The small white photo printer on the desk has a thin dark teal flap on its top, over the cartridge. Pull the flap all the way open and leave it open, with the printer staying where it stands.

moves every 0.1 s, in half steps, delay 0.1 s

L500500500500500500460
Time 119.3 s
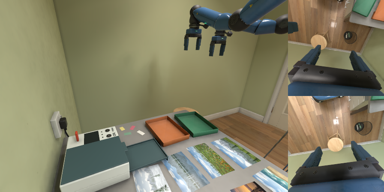C521 R630522504500600500408500462094e686477448 L580511495500600500408500462094e610475425

L487502489499498502460
L466506474499498508460
R501498498 L444510454499496515500
L423512439498494518500
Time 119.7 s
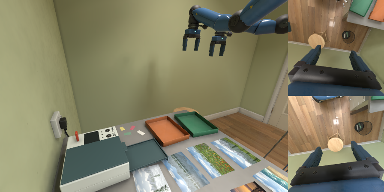C521 R630522504500600500408500462094e686477448 L575512491496600500408496461086e609477423

L414514428498492520460
L414514423497492522460
L416512422495494522500
L419510421494494523500
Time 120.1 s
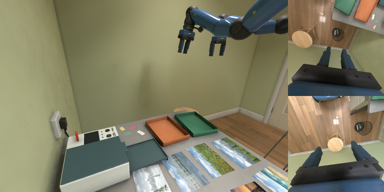C521 R630522503500600500408500462094e686477448 L557515475480598497412481456028e606485414

L421508419494494523500
L424506416492494523500
L425506414492494523500
L428506411493496521500
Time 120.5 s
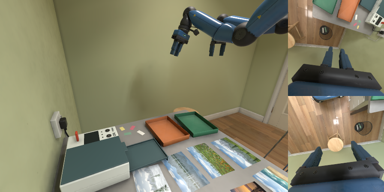C521 R630522504500600500408500462094e686477448 L539516457464593492419465453024e604492404

L431502410491496520500
L433500408491494522500
L436500405488494523500
L439500404489496522500
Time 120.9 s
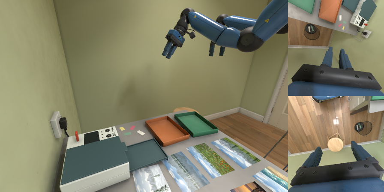C521 R630522504500600500408500462094e686477448 L523517436450585484428449453024e603498394

L442498403489496522500
L442496401487494521500
L447494400487494521500
L449494399486496523500
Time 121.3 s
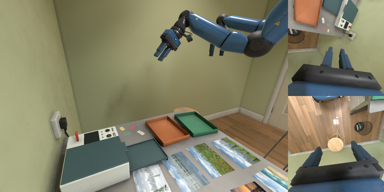C521 R630522504500600500408500462094e686477448 L510517414438575475439434456024e604502384

L452492398484496522500
L456490397485496520500
L459490394485496520500
L462490393483496520500
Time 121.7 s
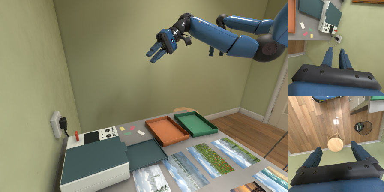C521 R630522504500600500408500462094e686477448 L500515391428561465451421463024e607506375

L464488393481494519500
L468486393481494519500
L471486398481496519500
L475488403482496517500
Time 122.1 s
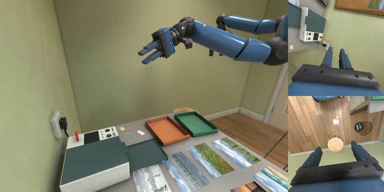C521 R630522504500600500408500462094e686477448 L492512367423544455464410473024e609508368

L483488418485496514500
L488490439488496511500
L493494464492498506500
L496498486
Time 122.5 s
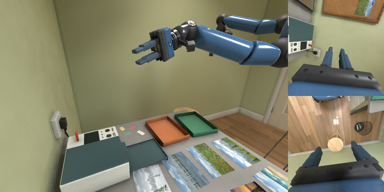C521 R630522503500600500408500462094e686477448 L488510351420532449474405482024e611509363

hold
hold
R500500500
R500506500 L502504501
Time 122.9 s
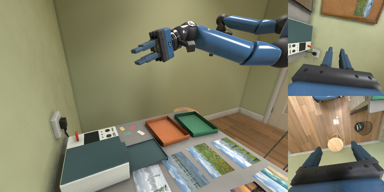C521 R630522504500600500408500462094e686477448 L488510350420531449474405483024e611509362

R500514500e500516500 L501514498e500516500
R500524500e500530500 L501526498e500530500
R500534500e500538500 L500534500e500538500
R500540500e500540500 L499540502e500540500
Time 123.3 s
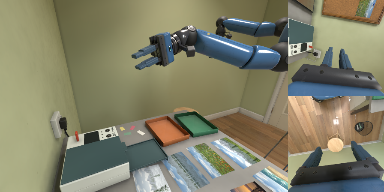C521 R630526504500600500408500462094e686481448 L488515350420531449474405483024e611512362

R500550500e501544498 L499550502e502542501
R500550500e501544498 L500550500e502542501
R500544500e500542500 L501544498e502542501
R501542498e500542500 L501542498e502542501
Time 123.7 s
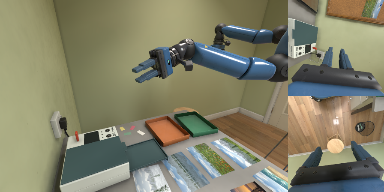C521 R630537504500600500408500462094e686490448 L488525350420531448474405483024e611522362

R501538498e500542500 L502538501e500540500
R500538500e500540500 L502538501e500540500
R500540500e500540500 L500540500e500540500
R500540500e500540500 L500540500e500540500
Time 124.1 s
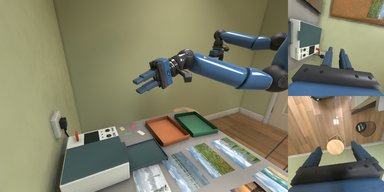C521 R630546504500600500408500462094e686499448 L488535350420531449474405483024e611531362

R500540500e500540500 L500538500e500540500
R500538500e500540500 L500538500e500540500
R503538499e500542500 L500538500e500540500
R502540501e500542500 L500540500e500540500
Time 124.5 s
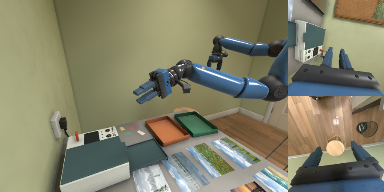C521 R630555504500600500408500462094e686508448 L488544350420531449474405483024e611540362

R500540500e500540500 L500540500e500540500
R500538500e500540500 L500538500e500540500
R500540500e500540500 L501538498e500540500
R500540500e500540500 L501540498e500540500
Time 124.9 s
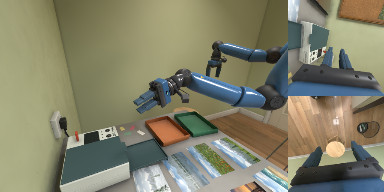C521 R630564504500600500408500462094e686517448 L488553350420531449474405483024e611549362

R501536498e500540500 L500538500e500540500
R501538498e500540500 L500538500e500540500
R500540500e500540500 L500538500e500540500
R500534500e500540500 L500534500e500540500
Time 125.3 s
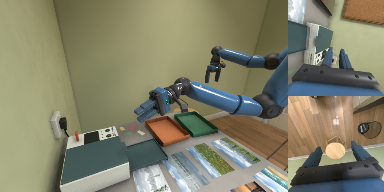C521 R630573503500600500408500462094e686526448 L488562350420531449474405483024e611558362

R500524500e499536502 L500524500e497536501
R500512500e499520502 L502512501e500522500
hold
hold
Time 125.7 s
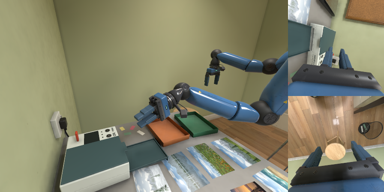C521 R630578504500600500408500462094e686533448 L488566350420531449474405483024e611565362

L501502498
hold
hold
L496524499
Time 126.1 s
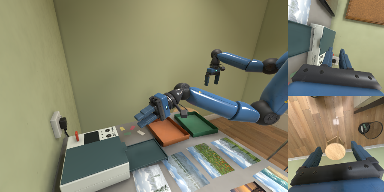C521 R630578504500600500408500462094e686533448 L488566350420531449474405483024e611565362

L494550498
L489564496
L483570494
L474568489
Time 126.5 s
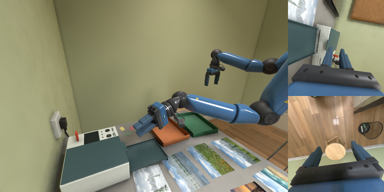C521 R630578504500600500408500462094e686533448 L486577349420531448474405483024e611565362

L467560485
L463540484
L465520486500502500500
L474506489
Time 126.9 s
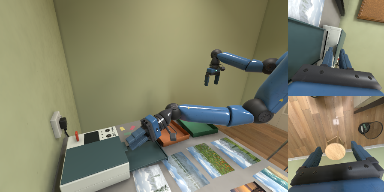C521 R630578504500600500408500462094e686533448 L478589346420531448474405483024e605563362

L485498493
L492488497500500500500
L496480499
L498466499
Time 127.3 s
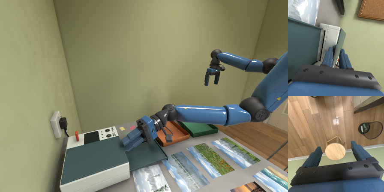C521 R630578504500600500408500462094e686533448 L475588345420531449474405483024e601561362

L496452499
L489438494500504500500
L480424491500508500500
L468414487500512500500
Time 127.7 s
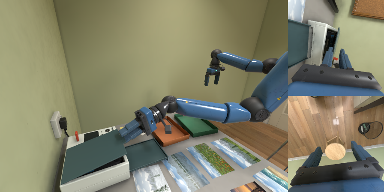C521 R630578504500600500408500462094e686533448 L473576344419531451473405484024e600561362

L458410482500514500500
L448414479500514500500
L440418476499514502500
L434426472499514502500
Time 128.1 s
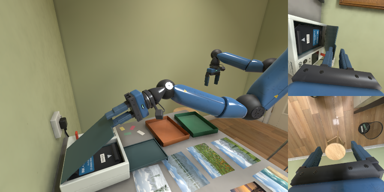C521 R630578504500600500408500462094e686533448 L463556340414531459472405487024e593557360

L428434470500514500500
L424444469500512500500
L420454467500512500500
L420466467500514500500
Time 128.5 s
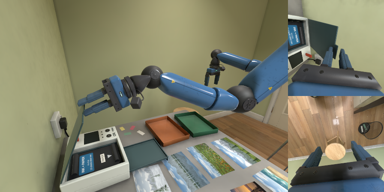C521 R630578504500600500408500462094e686533448 L446543333410531468471405490024e578547355

L424478469500512500500
L432488471500510500500
L439496476500510500500
L451502482502508501500
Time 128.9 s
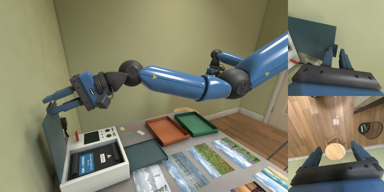C521 R630578504500600500408500462094e686533448 L430538327408530476471405493024e564531349

L465504484503506499500
L480504491
L489502496
L496504499
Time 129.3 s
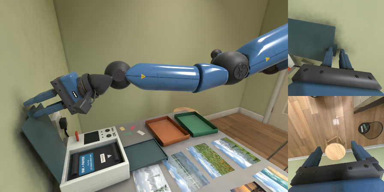C521 R630578503500600500408500462094e686533448 L423539324407531479470405493024e557518346

hold
hold
L498502499
L502502501
R500500500 L520496502
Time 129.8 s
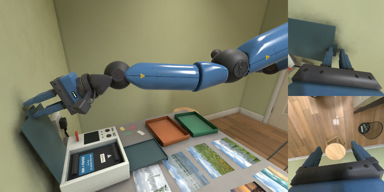C521 R630578504500600500408500462094e686533448 L423539324407531479470405493024e556517346

L542488507500500500540
L561482514500500500540
L574474518499500502540
L582472519499500502540
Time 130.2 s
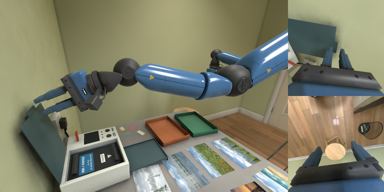C521 R630578504500600500408500462094e686533448 L431536325407531479470405493025e564530347

L582472519500500500540
L566478516500500500540
L534490507
hold
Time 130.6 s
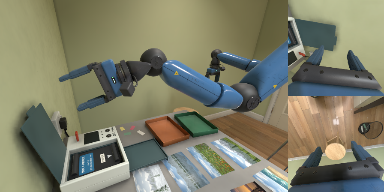C521 R630578504500600500408500462094e686533448 L448530329407531479470405493083e575544349

hold
hold
hold
L502498501
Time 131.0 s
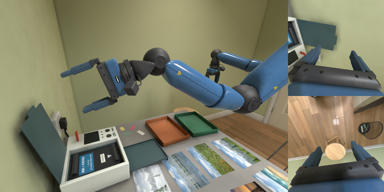C521 R630578504500600500408500462094e686533448 L449531329407531479470405493094e576545349

hold
hold
hold
hold
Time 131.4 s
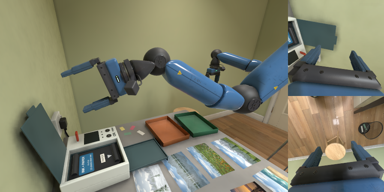C521 R630578504500600500408500462094e686533448 L449530329407531479470405493094e576545349

hold
hold
hold
hold
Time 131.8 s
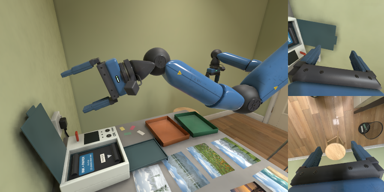C521 R630578504500600500408500462094e686533448 L449530329407531479470405493094e576545349

done
